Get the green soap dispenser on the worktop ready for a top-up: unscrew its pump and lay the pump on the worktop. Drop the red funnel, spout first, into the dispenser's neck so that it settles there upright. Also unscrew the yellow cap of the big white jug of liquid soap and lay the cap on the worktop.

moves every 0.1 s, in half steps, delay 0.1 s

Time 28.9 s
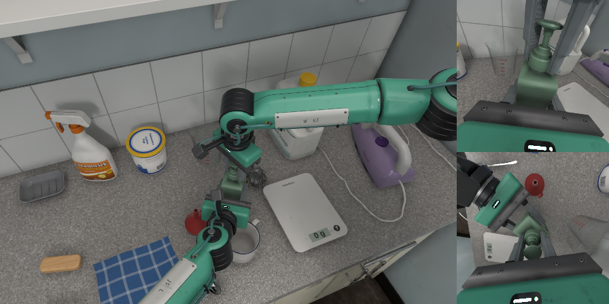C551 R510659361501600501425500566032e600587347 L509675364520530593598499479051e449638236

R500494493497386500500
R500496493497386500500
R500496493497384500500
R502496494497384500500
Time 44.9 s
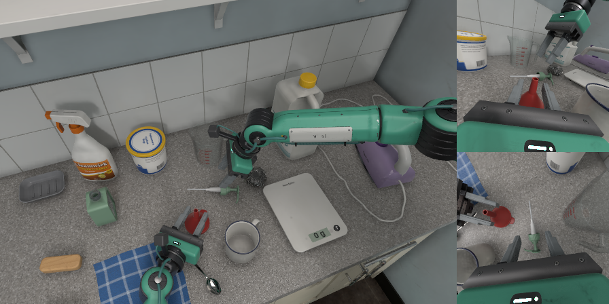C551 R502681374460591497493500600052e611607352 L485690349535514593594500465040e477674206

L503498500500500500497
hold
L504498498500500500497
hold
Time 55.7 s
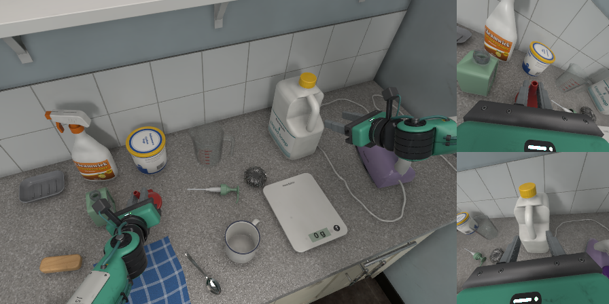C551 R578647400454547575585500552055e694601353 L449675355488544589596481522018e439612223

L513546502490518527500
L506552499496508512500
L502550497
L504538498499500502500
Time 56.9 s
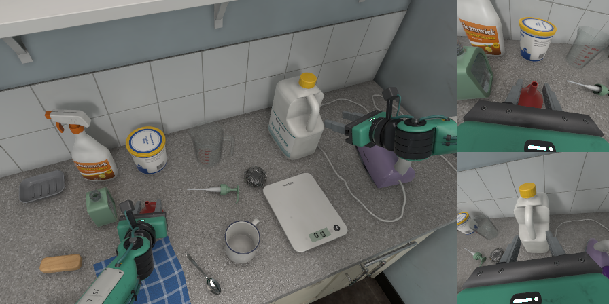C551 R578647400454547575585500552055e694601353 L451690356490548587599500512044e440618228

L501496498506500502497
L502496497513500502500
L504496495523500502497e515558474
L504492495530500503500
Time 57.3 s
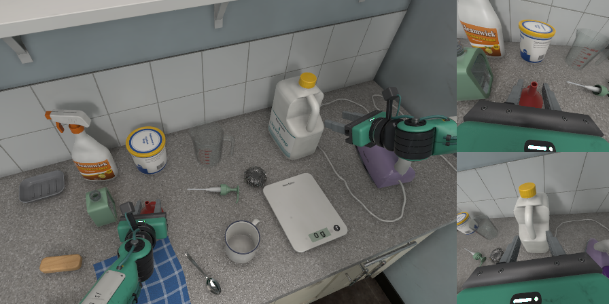C551 R578647400454548575585500553055e694601353 L451690356489542590599500512038e442625224

L503492492535500503500
L502494491535500503500
L500496490528500503500
L500496493519498504500
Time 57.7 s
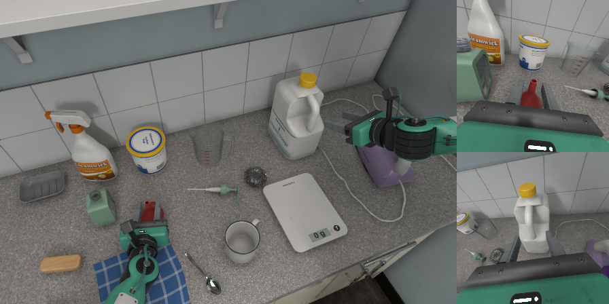C551 R578647400454547575585500553055e694601353 L451689355489520597599499511038e449643215

L501494496510498503497
L503496500504500501500
hold
L503498500
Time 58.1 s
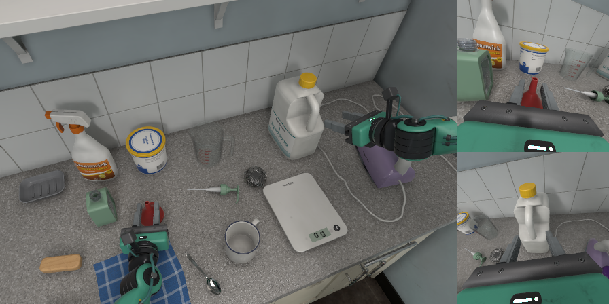C551 R578647400454548575585500553055e694601353 L451688354488514598599500512035e451646213

hold
hold
L503498500500500500497
L503500500
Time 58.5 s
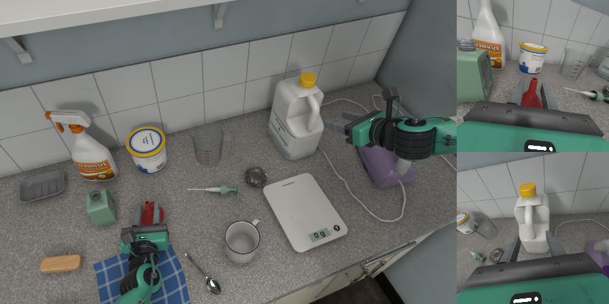C551 R578647400454547575585500553055e694601353 L451689354488514598599500512033e451646214

L502500501500500500497
L502500501
L502498501500500500497
hold
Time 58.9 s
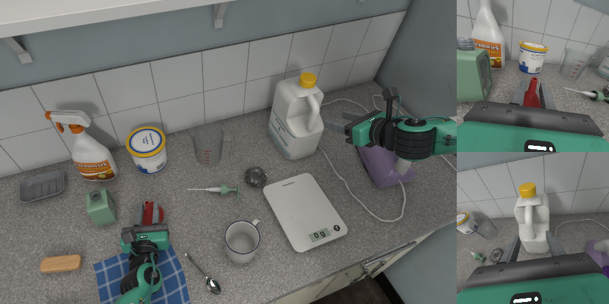C551 R578647400454548575585500552055e694601353 L451689355488514598599500512029e451646214

L501498498500500500497
hold
L502498497500500500497
hold
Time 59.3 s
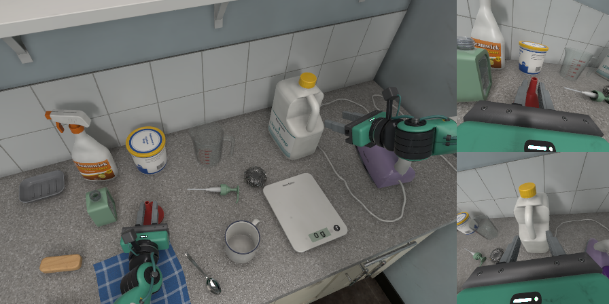C551 R578647400454547575585500553055e694601353 L451689355489514598599500512020e452647214

L501498498500500500497
hold
hold
L501496498
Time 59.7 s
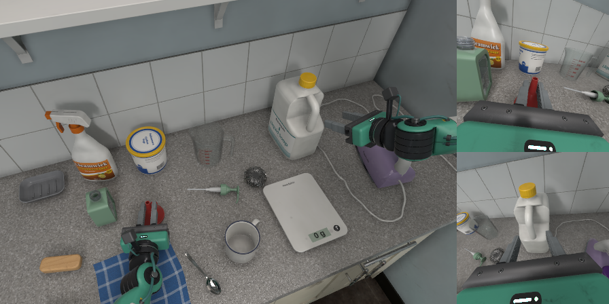C551 R578647400454547575585500553055e694601353 L451689355489514598599500512018e452647214

L501490498
L502478497
L504458495
L503440492501500498500
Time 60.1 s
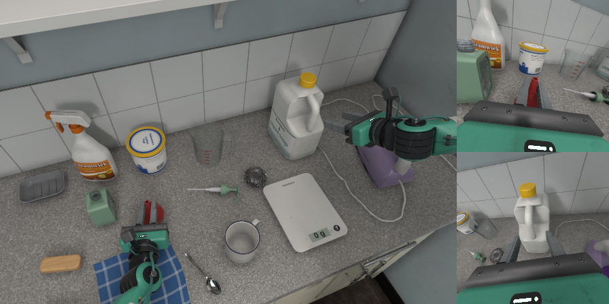C551 R578647400454548575585500553055e694601353 L451686355488514598599500512018e450644213

L501430488504496485500
L502432487507494470500
L497448488510490453500
L491464488514488438500
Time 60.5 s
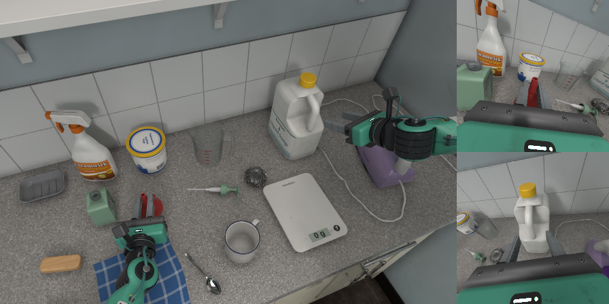C551 R578647400454547575585500553055e694601353 L451673353487513598598485515018e447637210

L487474490515488429500
L483476492518488429500
L479476492518488429500
L478480489518488429500
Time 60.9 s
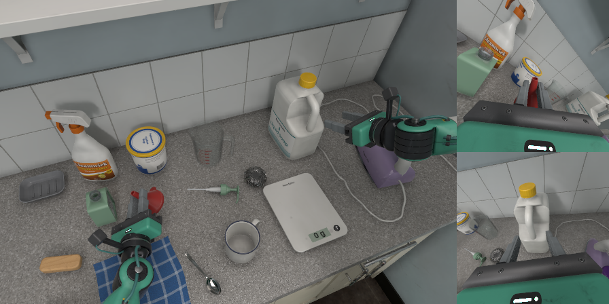C551 R578647400454548575585500553055e694601353 L448668351484509598580443518018e449641207

L480478490520488430500e522534487
L480478490520490430500
L480478490521492428500
L480478490521492428500
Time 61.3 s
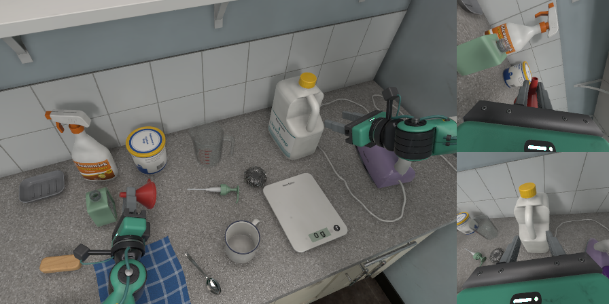C551 R578647400454547575585500553055e694601353 L443664349479504598533406511018e455650202

L480478490524492428500
L480478490524492431500
L479486492524494431500
L476490495524494431500
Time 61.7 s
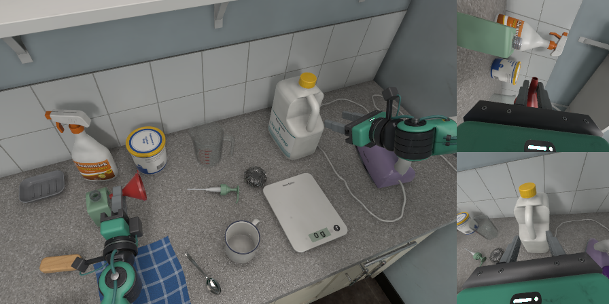C551 R578647400454548575585500553055e694601353 L438660347475500597481402495018e462659201

L474496498524496431500
L473500500526496432500
L473502503527496433500
L473502503528498431500
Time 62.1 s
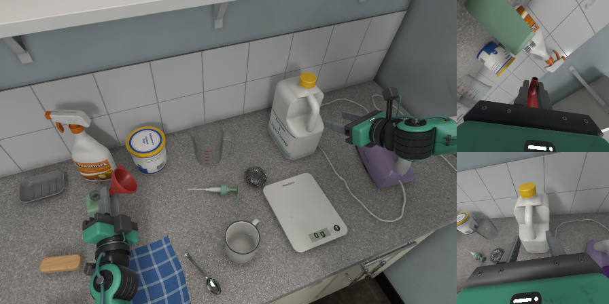C551 R578647400454548575585500553055e694601353 L432661347471496595437426477018e470668204

L472500501528500431500
L473500500530500433500
L473502500527500437500
L472504501525500443500
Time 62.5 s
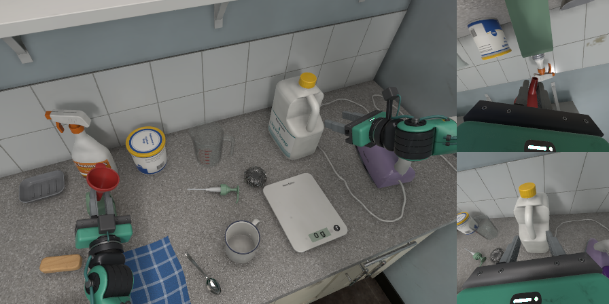C551 R578647400454548575585500553055e694601353 L427661348467492594412465466018e475672208

L474502501517500460500
L480502500509500477500
L488498499504500491500
hold
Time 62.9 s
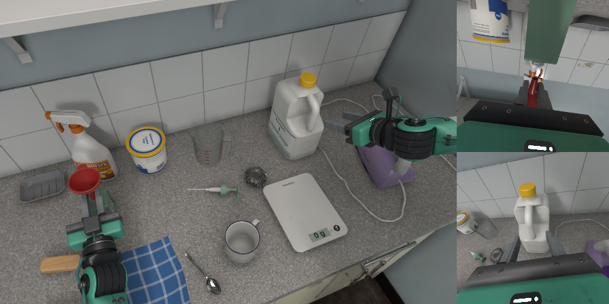C551 R578647400454548575585500553055e694601353 L422662348464490593407498464018e477674211

hold
hold
hold
hold
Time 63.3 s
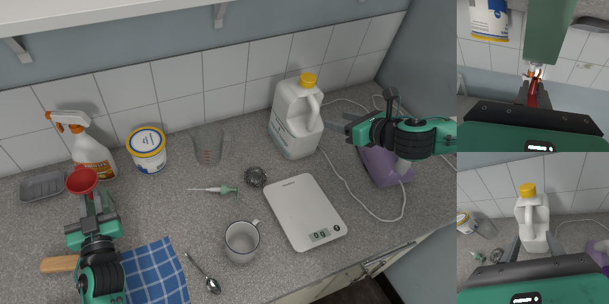C551 R578647400454547575585500553055e694601353 L421662348464490593407500464018e477674211

hold
hold
L502498497
L501498498
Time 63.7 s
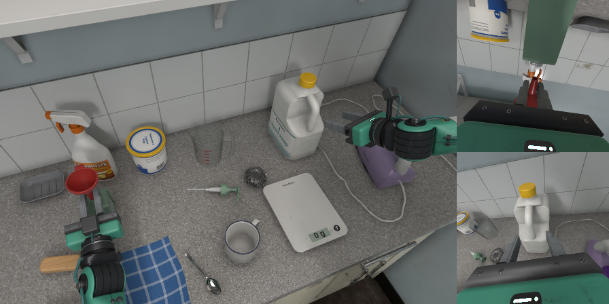C551 R578647400454547575585500552055e694601353 L421662348464490593407500464018e477674211

L500498503
L498500509
L496502515
L495502516
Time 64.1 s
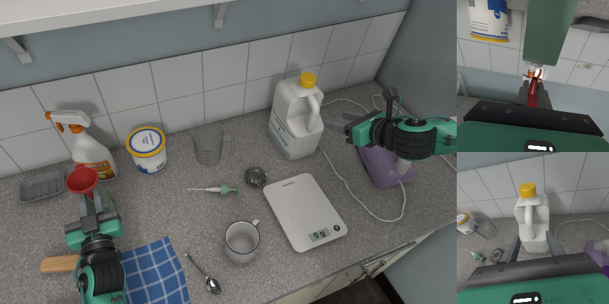C551 R578647400454547575585500553055e694601353 L421663349464490593407499464018e477674212

L495502516
L498504513
L497506510
L498504506
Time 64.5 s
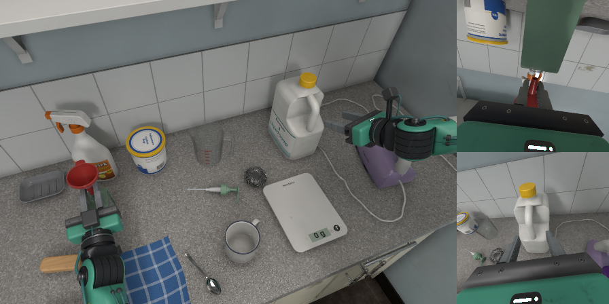C551 R578647400454548575585500553055e694601353 L420664353464490593407499464018e476674217

L499504502
L500502500
hold
hold
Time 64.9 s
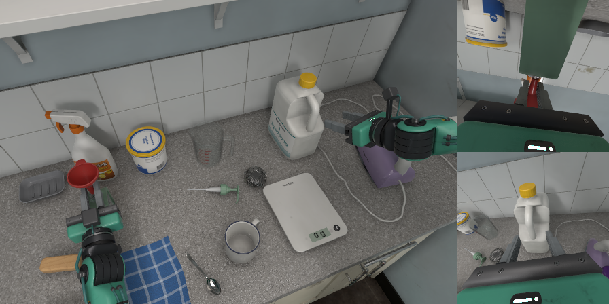C551 R578647400454547575585500553055e694601353 L419665354464490593407500464018e476674218

hold
hold
L501498498
L501502498
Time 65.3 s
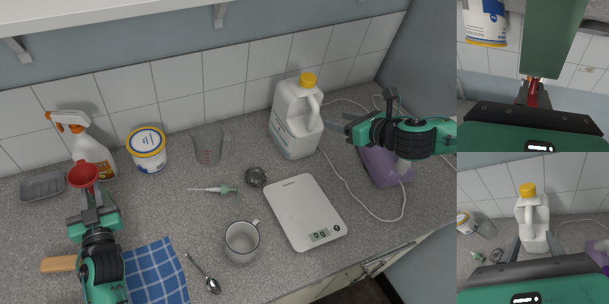C551 R578647400454547575585500553055e694601353 L419665354464490593407499464018e476674218

L503504500
L503506500
L500508500
L500508500
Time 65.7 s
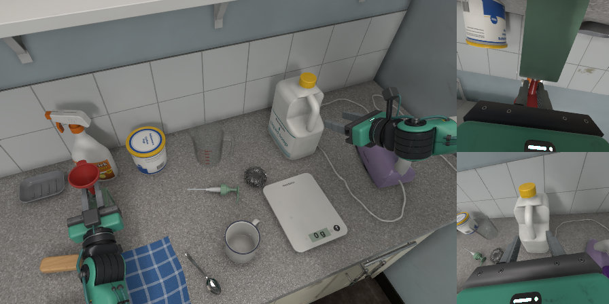C551 R578647400454548575585500552055e694601353 L419667355464490593407499464018e477674218

L501508498
L502504497
L502502497
hold
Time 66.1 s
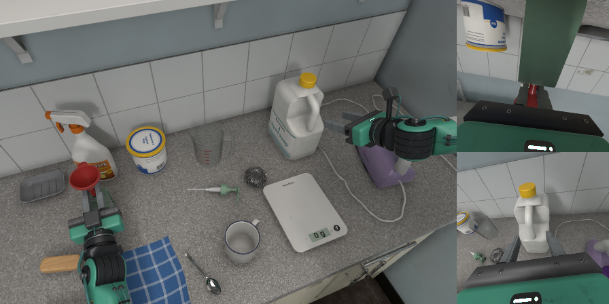C551 R578647400454548575585500553055e694601353 L419668355464490593407499464018e478675219

hold
hold
L501498498500500500540
L501498498500500500540
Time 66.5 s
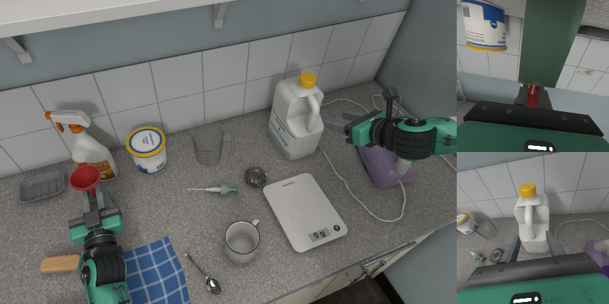C551 R578647400454547575585500553055e694601353 L419669355464490593407499464018e478675219

L501498498500500500540
L501496498500500500535
hold
hold
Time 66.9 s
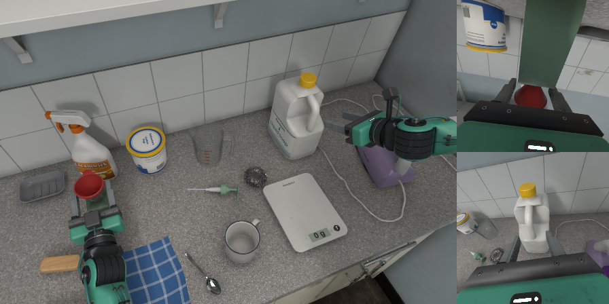C551 R578647400454547575585500553055e694601353 L419669355464490593407499464076e478675219

L505498494
L509498482
L515498464
L521498446
